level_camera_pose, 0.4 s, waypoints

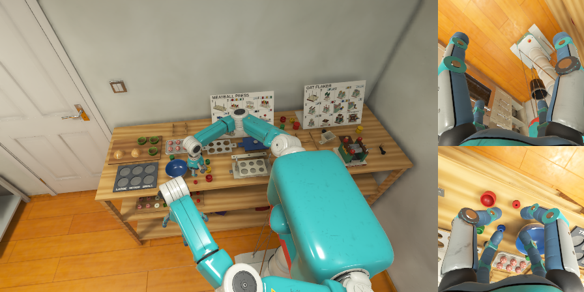R -155 1038 718, 1 100 1, -96 0 29, 38, tips 0 -26 123, 26 0 123, 0 25 123, -26 0 123. L -148 793 332, -1 100 0, -13 0 99, 126, tips 0 73 123, 73 0 123, 0 -73 123, -73 0 123. Base. Camera 1211, -3 76 65, 100 4 0
R461760430501600501404500529038t500500500i500500500m500500500r500500500 L463698333499600500487500599126t500500500i500500500m500500500r500500500 B500500500

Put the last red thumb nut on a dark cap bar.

R457769433500600501406501467038m500500499 L463698333499600500488500599126
